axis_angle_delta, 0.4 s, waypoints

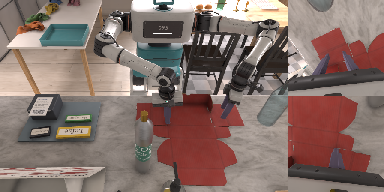R 522 12 32, 4 12 -99, -4 -99 -12, 0. L 472 298 37, 0 -5 -100, 95 -30 1, 57. Base. Camera 1107 -127 776, -71 3 -70, 2 100 2

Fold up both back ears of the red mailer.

right position: 2.4 -5.0 -0.1; rotation: -0.91 -0.42 -0.05 10.0
left position: 4.9 0.4 -0.1; rotation: 0.17 -0.08 -0.98 40.1; gripper: 1.6
base: 0.0 0.0 0.0
